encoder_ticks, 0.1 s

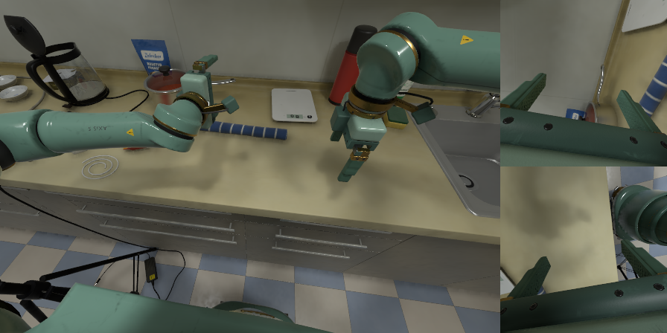R joints 111 35 -101 106 -111 102 -54, 459 -141 151, -1 0 -100, -100 -3 1, 110. L joints 81 49 -88 124 19 -86 25, 591 173 216, 99 -6 -14, -14 0 -99, 110. Torso joints 331. Camera 143 12 475, 61 10 -79, 16 -99 0
3308,2450,902,3253,780,3208,1430,110,2975,2600,1050,3458,2262,1075,2329,110,331

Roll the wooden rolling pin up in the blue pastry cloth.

done
